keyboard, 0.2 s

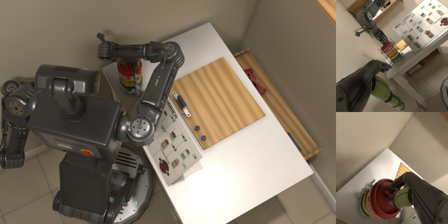R -127 1443 862, 0 100 0, 87 0 50, 7, tips 15 34 124, 21 57 126, 4 57 126, -12 50 121, -28 52 109. L -462 1506 724, 35 93 13, -86 37 -35, 96, tips 15 12 123, 21 -106 124, 4 -106 125, -13 -107 122, -28 -104 102. Base. Camera 1650, 4 92 39, 100 -4 0

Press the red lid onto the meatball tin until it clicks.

R> f1 x7 thumb -1 -7 3 index 0 5 2 middle -1 1 1
